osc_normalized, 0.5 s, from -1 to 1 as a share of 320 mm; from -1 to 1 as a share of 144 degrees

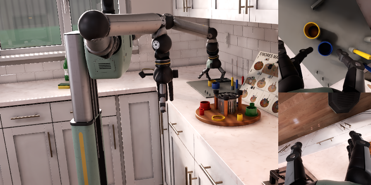R 338 -358 193, 0 0 -100, 0 100 0, 126, tips 0 -75 145, 23 74 147, 0 74 147, -23 74 147. L 593 553 76, 9 28 -96, 92 -40 -3, 65, tips 0 42 145, 23 -103 129, 0 -40 146, -23 -102 129. Base. Camera 455 -1612 573, -16 95 -26, 99 15 -7

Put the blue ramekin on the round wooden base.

[0.000, 0.000, 0.000, 0.000, 0.000, 0.000, -1.00, 0.000, 0.000, 0.000, 0.000, 0.000, 0.000, 0.000, 0.000, 0.000, 0.000, 0.000, 0.000, 0.000, -0.005, -0.065, -0.001, 0.001, 0.004, -0.04, 0.000, 0.000, 0.000, 0.000, 0.000, 0.000, 0.000, 0.000, 0.000, 0.000, 0.000, 0.000, 0.000, 0.000, 0.000]
